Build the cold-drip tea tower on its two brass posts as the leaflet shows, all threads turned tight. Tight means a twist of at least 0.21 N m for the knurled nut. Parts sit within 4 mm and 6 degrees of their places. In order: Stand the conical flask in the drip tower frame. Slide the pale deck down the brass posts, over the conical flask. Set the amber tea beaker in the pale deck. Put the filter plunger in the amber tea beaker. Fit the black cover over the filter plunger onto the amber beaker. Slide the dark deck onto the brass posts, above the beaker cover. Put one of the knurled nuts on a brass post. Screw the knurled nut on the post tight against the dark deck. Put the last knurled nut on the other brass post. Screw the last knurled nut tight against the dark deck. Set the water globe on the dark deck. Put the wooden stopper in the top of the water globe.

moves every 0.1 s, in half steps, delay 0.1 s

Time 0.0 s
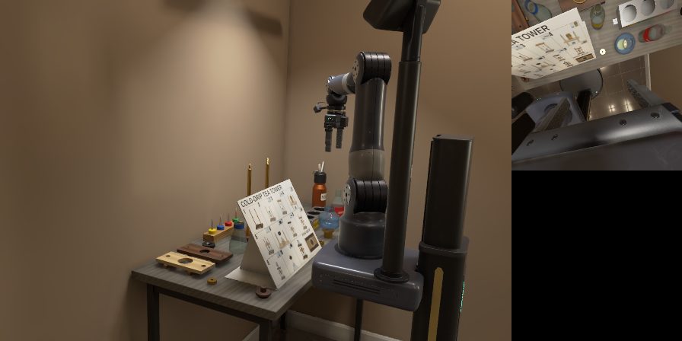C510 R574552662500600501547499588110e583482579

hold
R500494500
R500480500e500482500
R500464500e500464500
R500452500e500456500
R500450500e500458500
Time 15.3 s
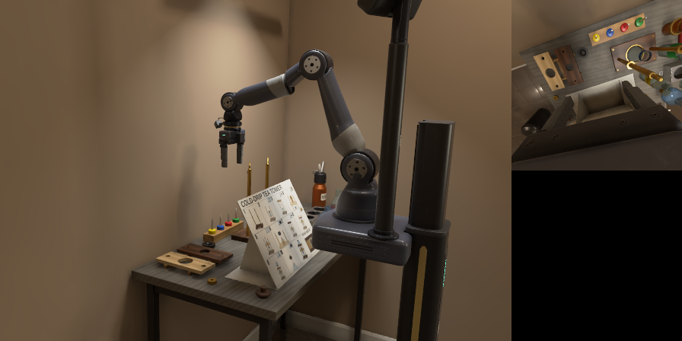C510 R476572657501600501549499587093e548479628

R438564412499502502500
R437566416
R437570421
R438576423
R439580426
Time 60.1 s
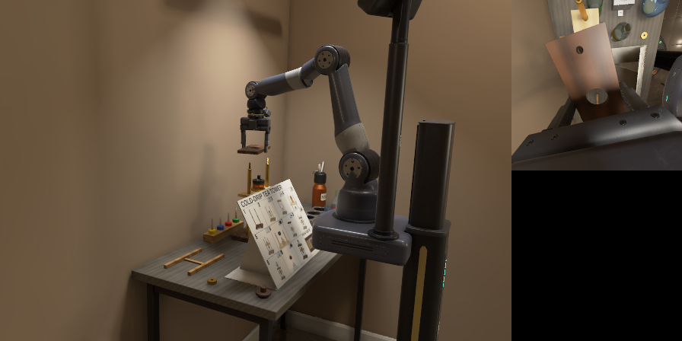C510 R506558685499600500594501467079e566473632

R572526532501528498500
R539536516501516498500
R515532506500508500500
R504516500500504500500
hold
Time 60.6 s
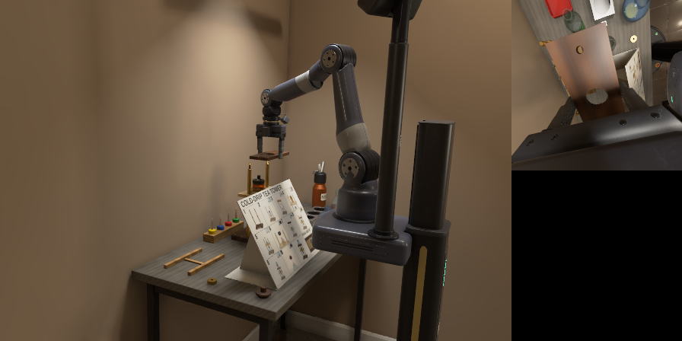C510 R516565690500600500588500453079e569472633

hold
R500498500
R492500509
R482502524
R470504541
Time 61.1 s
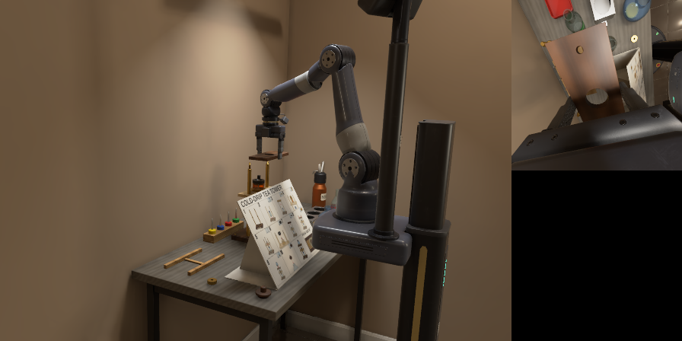C510 R514566692500600500588500453079e567473635

R461508552
R461508549
R468506540
R482506524
R494512510
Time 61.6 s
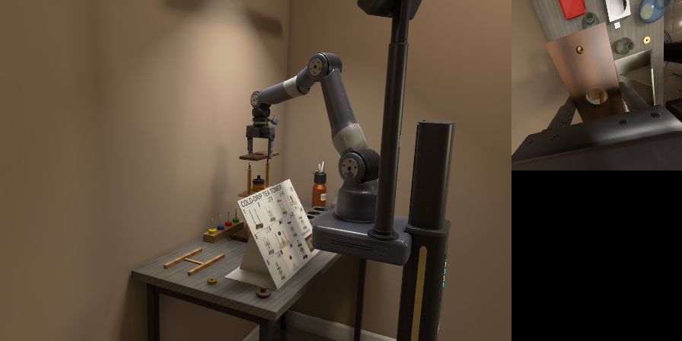C510 R505568703500600500588500453079e559479645

R499516502
R501516498
R502512497
hold
hold
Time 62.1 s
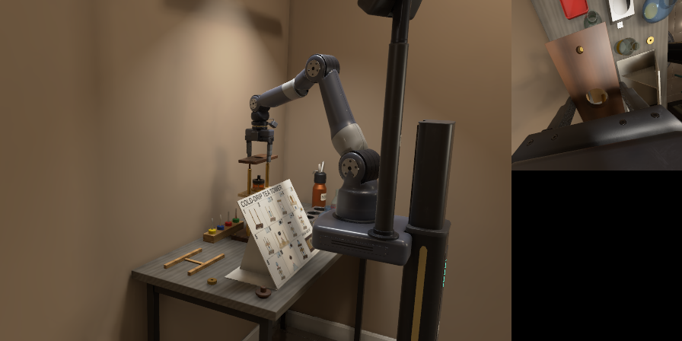C510 R505571704500600501588500453079e558480646

hold
R501516498
R501530498
R501530498
R500522500
hold
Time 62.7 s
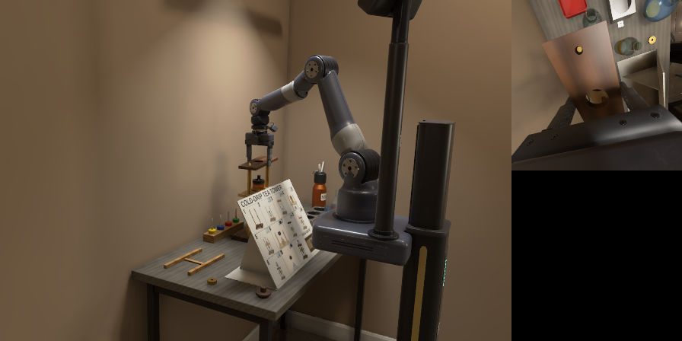C510 R505576704500600500588500453079e556481648

hold
hold
R501502498502500501513
hold
hold
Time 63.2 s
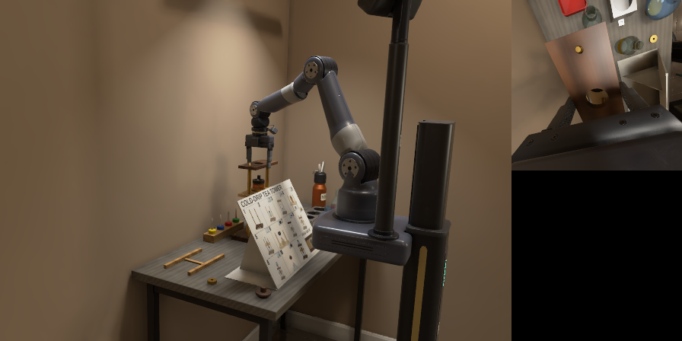C510 R505577703499600500588501453089e556481648

R502498501
R502482501
R503452502498500499500
R501432494498494499460
R494434478500482500460
